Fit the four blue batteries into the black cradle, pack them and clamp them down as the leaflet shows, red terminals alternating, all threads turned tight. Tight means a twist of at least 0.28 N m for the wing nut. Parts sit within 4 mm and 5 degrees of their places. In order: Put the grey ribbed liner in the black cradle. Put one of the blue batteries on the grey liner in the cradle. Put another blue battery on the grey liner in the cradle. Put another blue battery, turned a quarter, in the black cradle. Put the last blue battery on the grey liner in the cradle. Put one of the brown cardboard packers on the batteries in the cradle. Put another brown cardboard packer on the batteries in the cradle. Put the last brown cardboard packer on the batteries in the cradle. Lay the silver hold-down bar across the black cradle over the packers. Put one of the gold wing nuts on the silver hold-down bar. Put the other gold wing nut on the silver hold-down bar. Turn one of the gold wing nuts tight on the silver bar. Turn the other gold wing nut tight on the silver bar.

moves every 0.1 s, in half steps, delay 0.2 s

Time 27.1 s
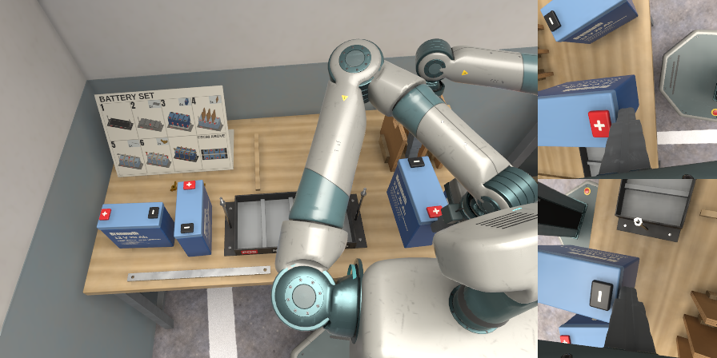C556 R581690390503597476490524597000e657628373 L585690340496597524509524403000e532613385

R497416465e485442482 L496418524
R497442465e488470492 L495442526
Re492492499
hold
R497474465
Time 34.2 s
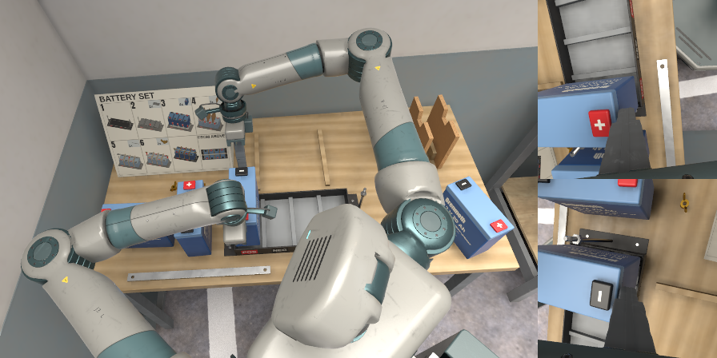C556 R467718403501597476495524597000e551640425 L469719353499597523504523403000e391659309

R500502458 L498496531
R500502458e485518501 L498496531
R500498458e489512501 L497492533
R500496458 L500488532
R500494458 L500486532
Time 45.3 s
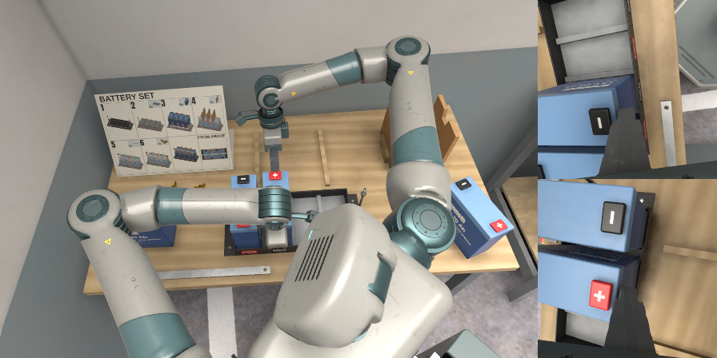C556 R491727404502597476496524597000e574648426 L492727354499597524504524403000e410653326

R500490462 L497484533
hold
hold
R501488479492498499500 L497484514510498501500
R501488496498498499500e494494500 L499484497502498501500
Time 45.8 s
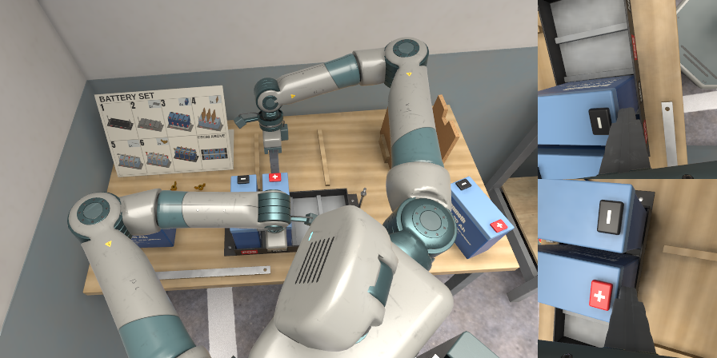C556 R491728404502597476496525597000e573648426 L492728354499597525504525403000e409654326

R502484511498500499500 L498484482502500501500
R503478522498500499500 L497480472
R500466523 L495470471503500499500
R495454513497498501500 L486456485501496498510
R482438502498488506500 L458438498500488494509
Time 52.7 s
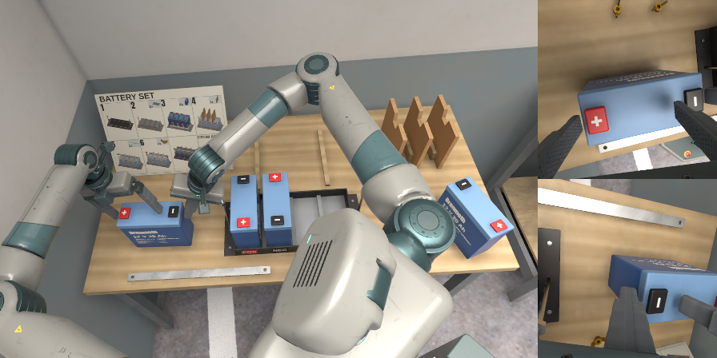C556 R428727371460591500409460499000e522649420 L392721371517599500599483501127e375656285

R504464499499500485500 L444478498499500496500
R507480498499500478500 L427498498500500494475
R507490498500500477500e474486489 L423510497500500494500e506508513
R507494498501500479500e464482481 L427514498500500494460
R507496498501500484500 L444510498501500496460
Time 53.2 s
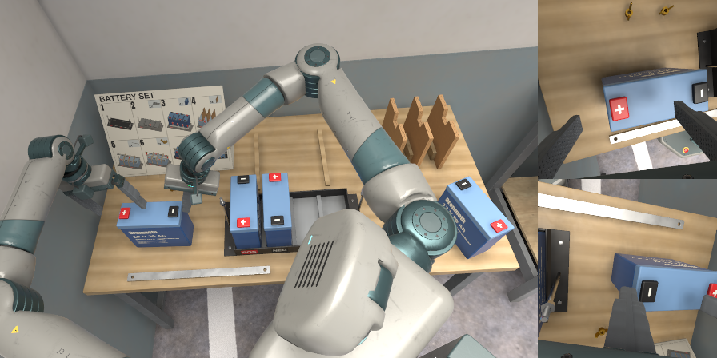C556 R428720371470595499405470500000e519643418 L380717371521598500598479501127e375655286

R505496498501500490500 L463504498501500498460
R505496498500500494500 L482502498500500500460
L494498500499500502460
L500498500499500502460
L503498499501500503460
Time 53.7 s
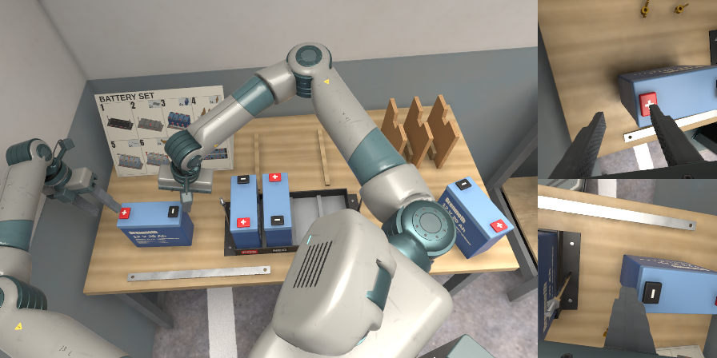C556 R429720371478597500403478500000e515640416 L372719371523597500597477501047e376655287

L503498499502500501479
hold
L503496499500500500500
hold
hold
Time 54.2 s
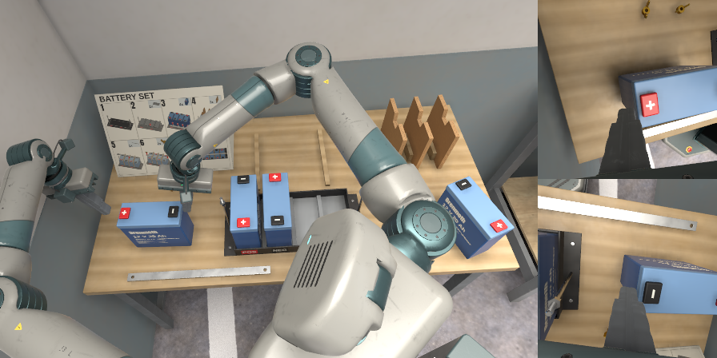C556 R429719371478598500402478500000e515640416 L372719371522597501597478501000e376655287

hold
R500512500 L503512499
R497528501 L504526499
R494546500 L506544500
R491554501 L508554503
R487548500 L512548502
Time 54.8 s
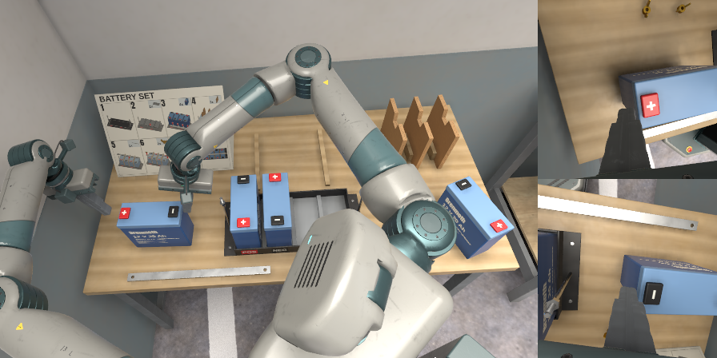C556 R429722371478598500402478500000e515643416 L372722371522597500597478501000e376657287

R483534500 L519534500500502500500
R477516498501500504500 L527520501501502496500
R475502498501500509500 L534510501500502494500
R473494497501500511500 L537504504501502490500
R469490498499500515500 L545504505500504487500
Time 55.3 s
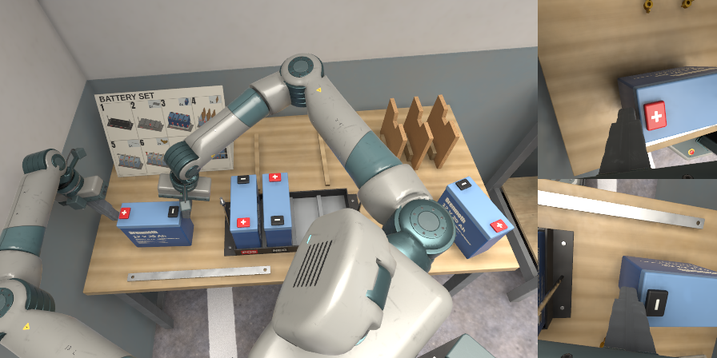C556 R425730371477597500403477500000e512648415 L375730371523597500597477500000e376662287

R467490497 L547504506
hold
hold
hold
R465474498500500519500 L546486507501504484500
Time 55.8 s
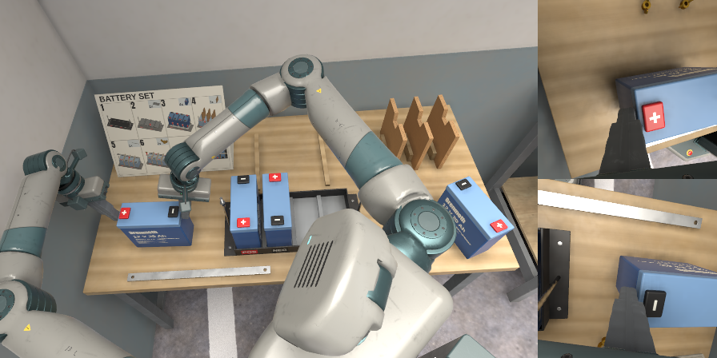C556 R425730371477597500403477500000e512648415 L375730371523597500597477501000e376662287

R460458499500500523500 L545466511504504482500e507496515
R460442499 L545448511504504482500e507482517
R460422499e510468501 L545428511
R463390496 L549396506
R469362491 L552370503
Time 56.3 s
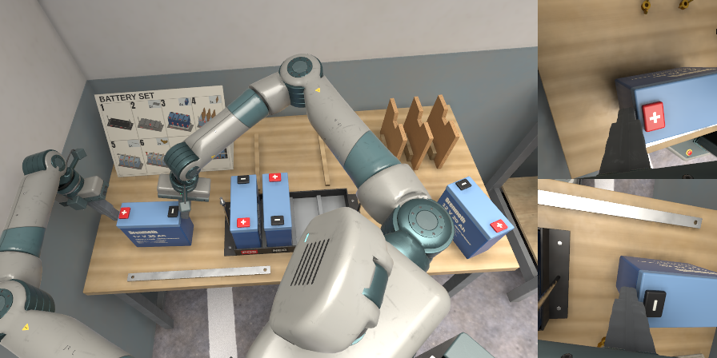C556 R424730372477597500403477500000e512647415 L374730372524597500597476500000e376660286

R472346490 L552354501
R468344493 L549350504
R467344497 L546350507
R466344499 L546348507
R469342498e517434489 L547348506e527436533
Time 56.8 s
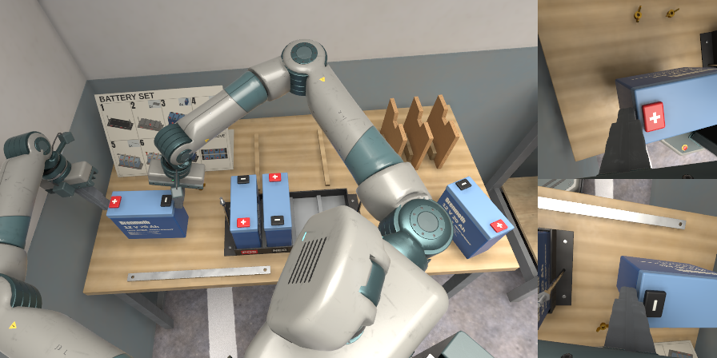C556 R425710371477597500403477500000e514634414 L374709371524597500597476500000e376649287

R470342496e517434487 L547346504e531432534
R473346493 L550350502
R473356493 L550360502
R472378495 L548382502
R472402497 L547406504
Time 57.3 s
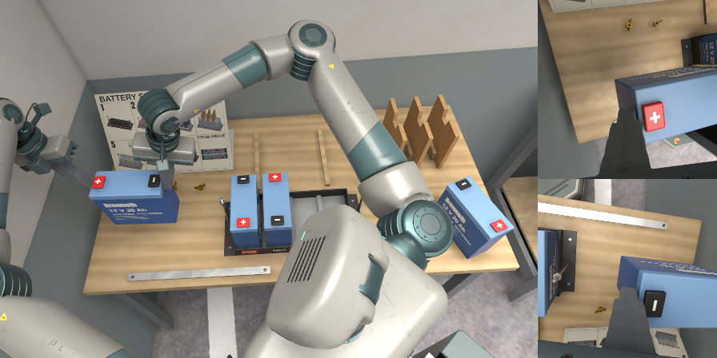C556 R424686372477597500403477500000e517620410 L374685372524597500597476500000e380635289

R470430494 L547432504
hold
hold
R473460493
hold
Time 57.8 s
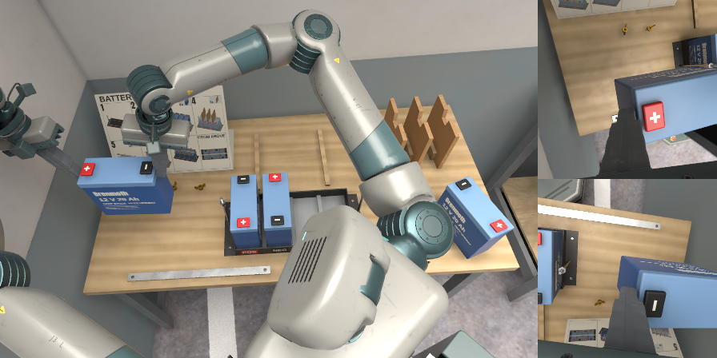C556 R424676372477597500403477500000e517617409 L374675372524597501597476501000e382631291

hold
B500500498
B500500493
B500501485
B500502476
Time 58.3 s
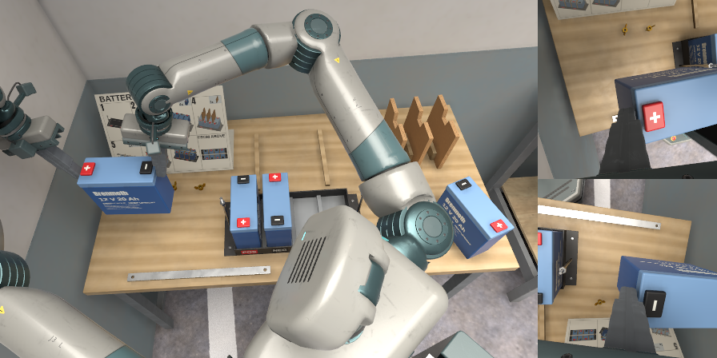C556 R425676372477597500403477501000e518617409 L375675373524597500597476500000e382631292

B500502468
B500502460
B500502453
B500503447
B500504441
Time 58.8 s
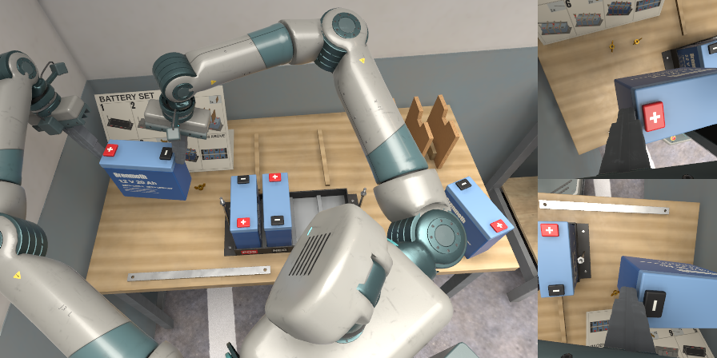C556 R439676385477597503404477514000e536617408 L389675392524597497596476487000e386631310

R473460499 B500504435
B500504431
B500504427
L549466487499506485500 B500505423
B500505421
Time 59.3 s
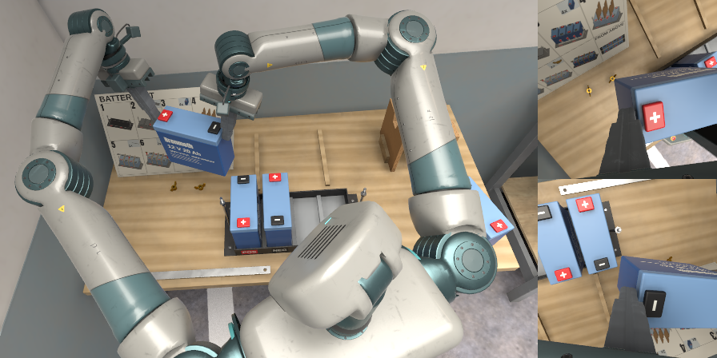C556 R470676402479597509410477537000e570617400 L423675421522597491590476463000e399631343

B500505419
B500505418
B500505419
B501504420
B501504422
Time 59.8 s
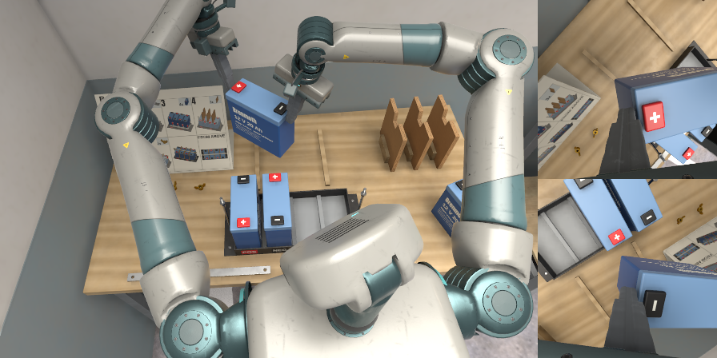C556 R512676412483597515426477563000e606617379 L474675444518597485574476437000e427631377

B500505424
B500505427
L531464460 B500504432
B500503437
B500503443
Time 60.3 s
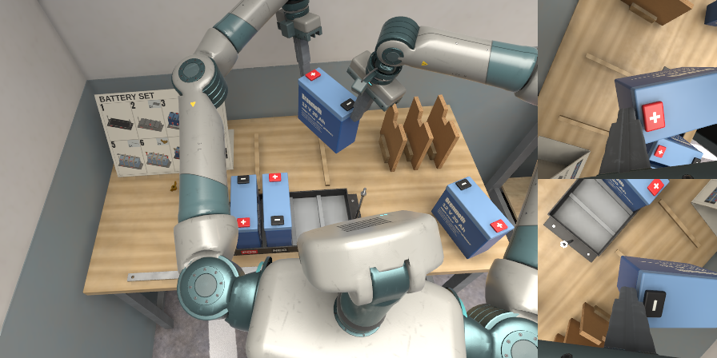C556 R552676409488597520446477581000e633616351 L524675451514597481553477419000e460631400

B500503449
B500503456
B500503463
B500502470
B500501478
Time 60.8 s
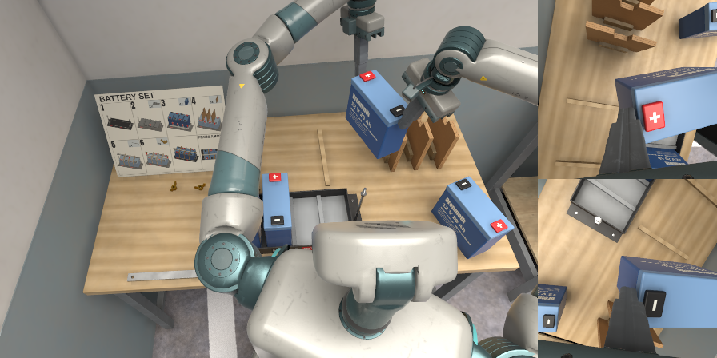C556 R577676401491597522463477590000e646616329 L558675447510597479537477410000e485631409

B500501487
hold
hold
hold
hold
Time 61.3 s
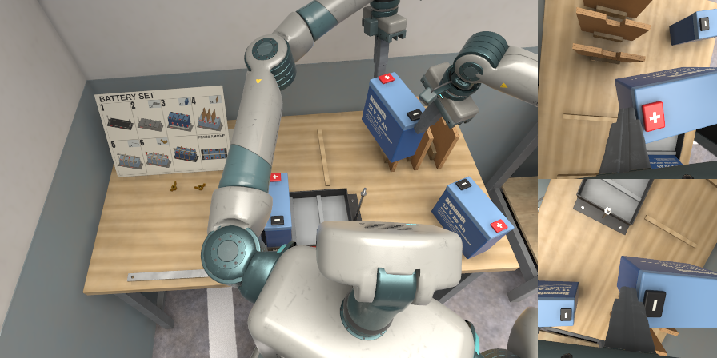C556 R582676398492597522467477591000e648616324 L565675445509597478533477409000e491631411

hold
hold
R473462512520504509500 L510464446486508491500
R454464497518508508500 L498464434486510491500e494492500
R429464471519512507500 L478464412486516491500e463490504
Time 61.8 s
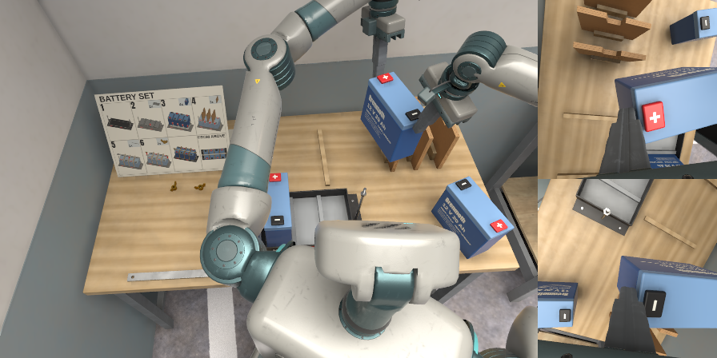C556 R582676398492597522467477592000e648616324 L565675445509597478533477408000e491631411

R411462452521516507500 L463464392486520491500e441492505
R399462436521518507500 L451464377484522492500e434502507
R393462429520520509500 L448464370483524494500e435506505
R396464428520522509500 L448466368485524495500e440504503
R398466429519522507500 L448468368484524497500
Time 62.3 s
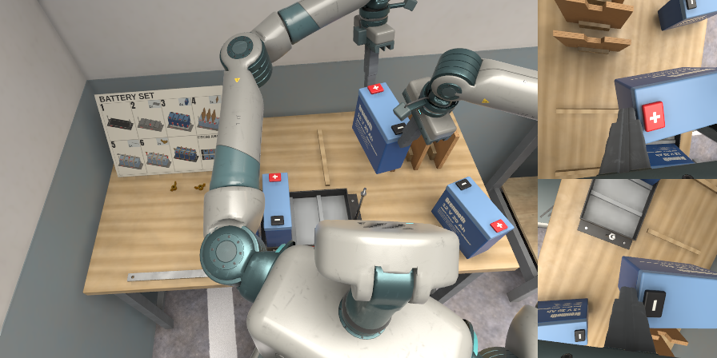C556 R567676384495597522477478595000e643610325 L555674432507597478523477405000e474630412

R400468429520522505500 L448470370484524497500
R401472432520522505500 L446474369482522496500
R407492438520520503500e428448511 L446496374482522496500
R416518448520518503500e428462519 L451522384482520498500
R441550473520514503500e442490528 L469556407
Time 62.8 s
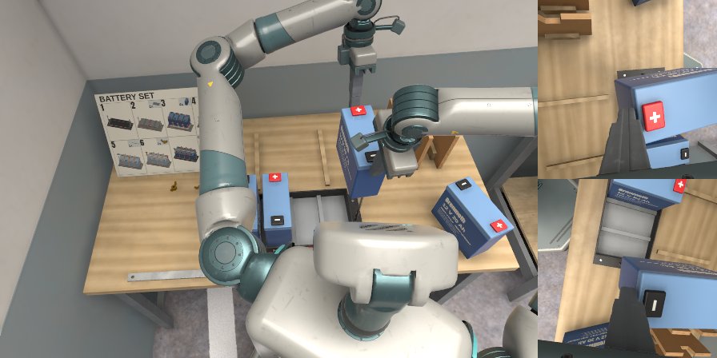C556 R547677364498597522491478597000e630600328 L542675414504597477509477403000e459632412

R466576499e460518537 L486582432483510500500
R489594519e476540540 L499600449
R497598528 L506606458
R498594531 L505604460e497564508
R496582530 L502594456
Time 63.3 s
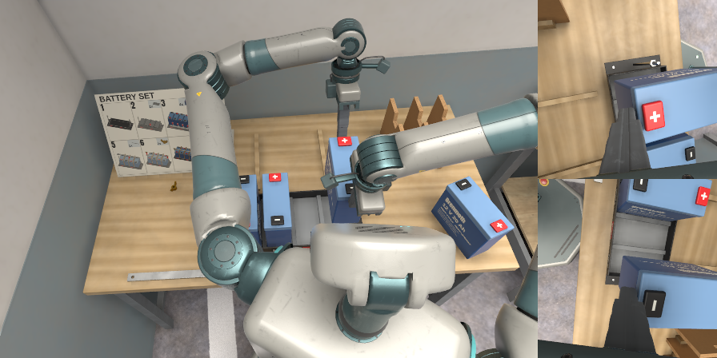C556 R540699357499598522497478597000e621606337 L538697407503597477503477403000e453644413

R496560530 L500570456
R496534530 L502546456
R499506534 L504516459
L505496460
hold
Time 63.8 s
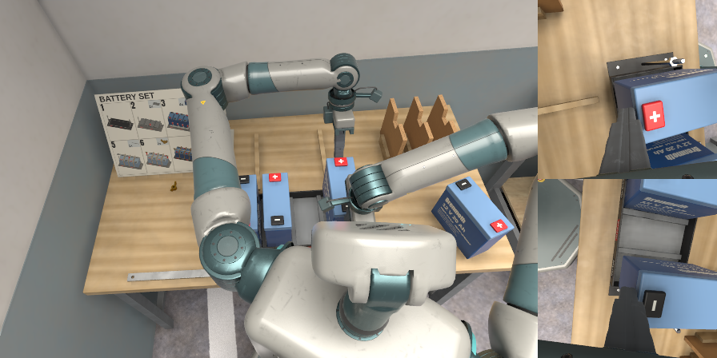C556 R539717356498598522497478598000e618618345 L537715406503597477503477403000e451653413

hold
R498468535
hold
R498470535522502499500 L503478461481502500500
R498470535520500498500 L503482461479500499500
R498470535518500498500 L501486460480500497500
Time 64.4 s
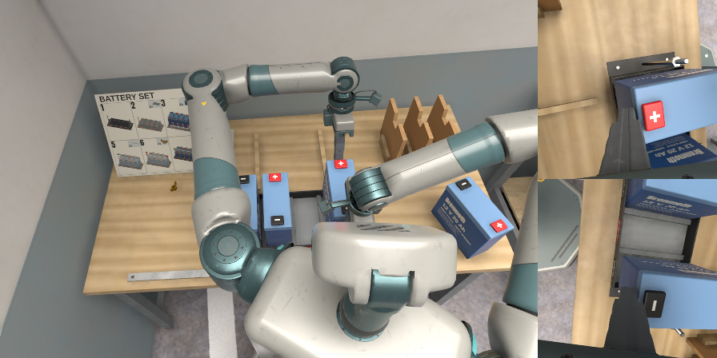C556 R539718356498598522497478598000e618618345 L538716406503597476503476403000e451653413

R498470535518500498500 L501486460480500497500
R498474535 L501486460
R498478535520500498500 L503488461
R498484535 L505492461
R500490536e494494498 L505500461
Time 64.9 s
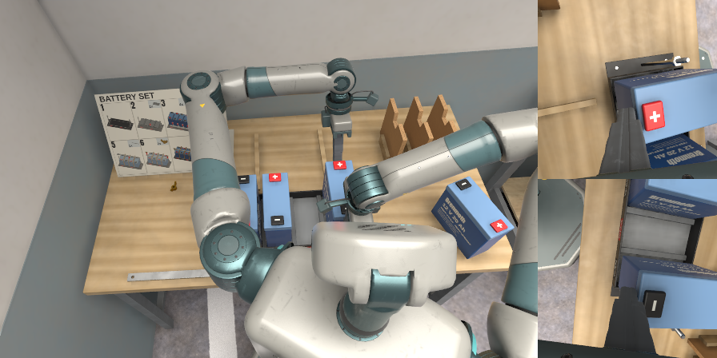C556 R539719356500598520496480598000e617619345 L537718406505597474504474404000e449655413

R498496535 L505504461483502500500
R498498535 L503506461
R498496535 L503504461
R498492535 L505500460
R499490534 L505498460
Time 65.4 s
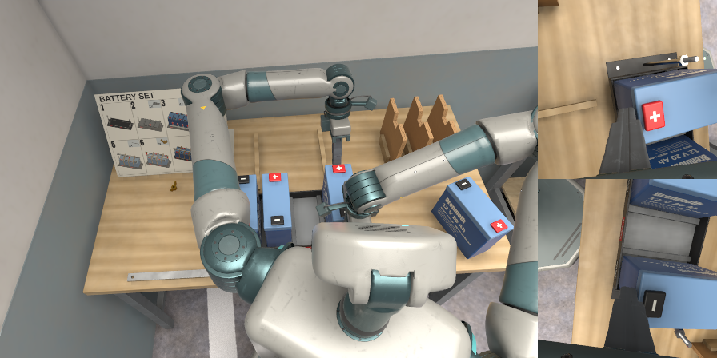C556 R539724356500598519495481598000e616622347 L537723406505596474504474404000e449658413

R498490535 L505498460
R498492535 L505500460e514510503
R498492535 L505500461e514508503
R500488536 L505496461
R500484536
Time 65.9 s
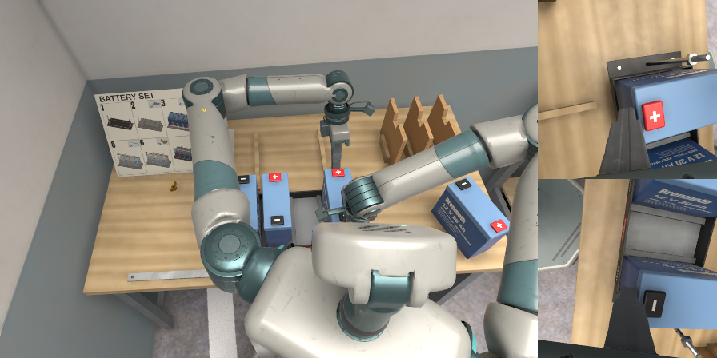C556 R539728356500598520495480598000e615625349 L537728406505596474504474404000e449660413

hold
hold
R500484517510500501500 L503488478490502499500
R501482498502500501500 L502486494496500499500
R500482483500500500500 L501482509498500499500
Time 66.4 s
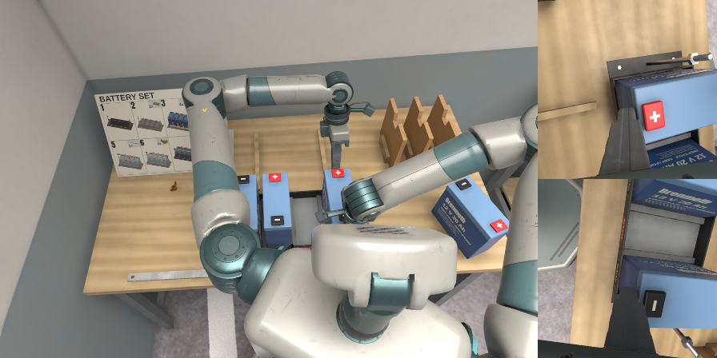C556 R539728356500598521495479598000e615626349 L537728406505596474504473404000e450660413

R499478472 L500476519498498499500
R502470471e503472491 L499464521
R503456484e508462484 L502454513
R517432493e530448468 L511430504
R534418493500498500500e552444454 L528416497500496500500
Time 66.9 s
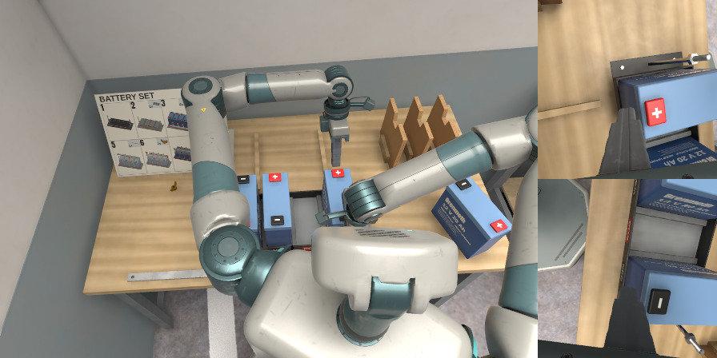C556 R539724353500598520495480598000e615622347 L537723409505596474504473404000e450658413

R567430489500494500500e586458441 L555428489500494500500
R598454485500490500500e613478429 L579454485500492500500
R620480484500488500500e631500420 L597480483499490502500
R628492485500488500500e636512412 L605490483499488502500
R628498485500488500500e633520404 L605496483502488501500
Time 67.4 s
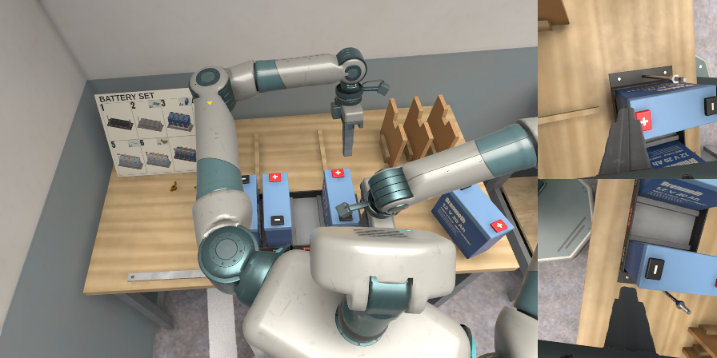C556 R553712351499598520491479597000e633614335 L548712408506596473508473404000e460652415

R626500484500488500500e625524395 L603498483503488499500
R626502484500488500500e622530386 L602502480503488499500
R626506484500490500500e614534378 L602504480502488501500
R628508485500490500500e605538373 L604508481502488501500
R627510487501488498500e595542372 L605510483502488501500
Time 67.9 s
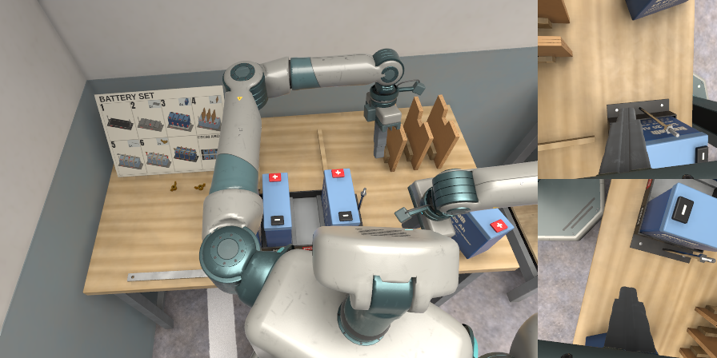C556 R580713349496598520482479596000e660619313 L570712405507596475517474405000e480651415

R627510487501488498500e583542370 L603510483502488501500
R627510487501488498500e574542367 L603510483502486501500
R625510486500488500500e563542367 L601508482504486501500
R625508488500488500500e553546372 L602508480504488501500
R625510488501488498500e541542381 L602508480504488501500
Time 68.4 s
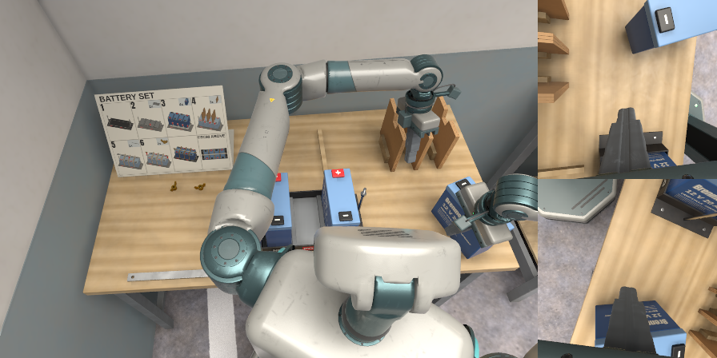C556 R607715346494598520474479594000e677628285 L592715401508597476526475407000e502651412

R625510488503488499500e530542388 L601510482502488501500
R622510489503490499500e523538398 L599510483502488501500
R615510491502490501500 L593512483502488501500
R594512492501492498500 L577512486502490501500
R568512494501494498500 L555512489
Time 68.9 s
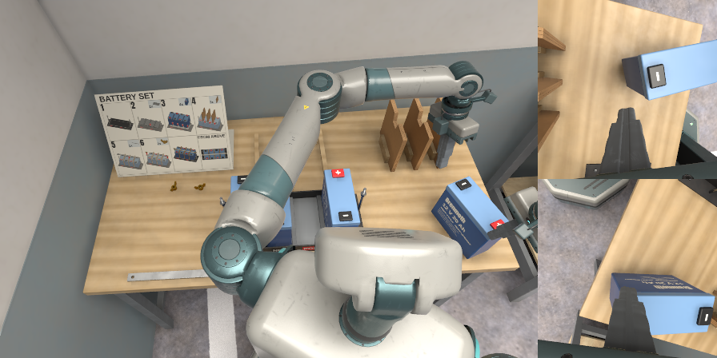C556 R633718344491597521467478592000e684637261 L614717398508597478534476409000e523652403

R537508496 L530508493503496499500
hold
hold
L499498497
L499498497500500500500
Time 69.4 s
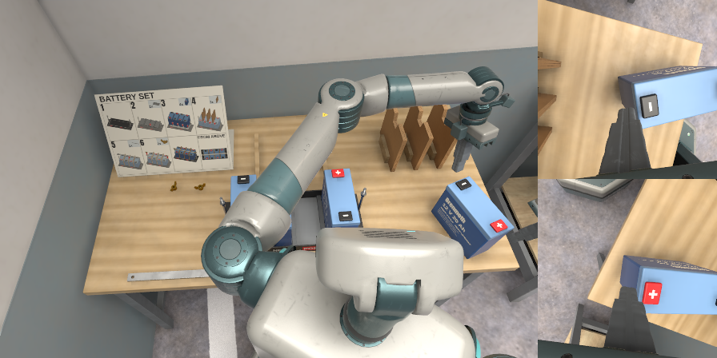C556 R642720344491597521464478591000e685640255 L621719397509597479537477410000e530654399

hold
hold
hold
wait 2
R495496502 L493496502
hold
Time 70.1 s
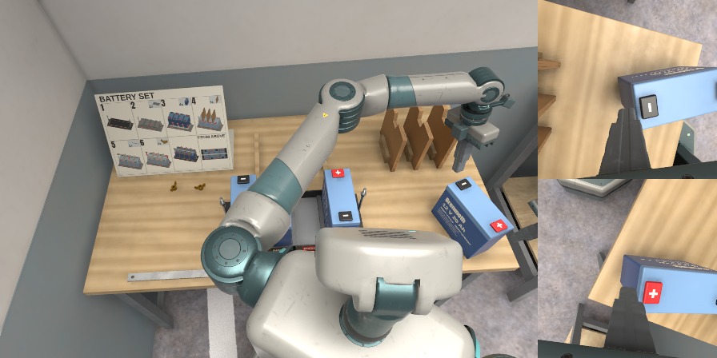C556 R642720344491597521464478591000e685640255 L621719396508597479537477410000e531654399

hold
R496498501
L496498499
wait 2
R497510501 L497512497
R497526503500498500500 L497526497
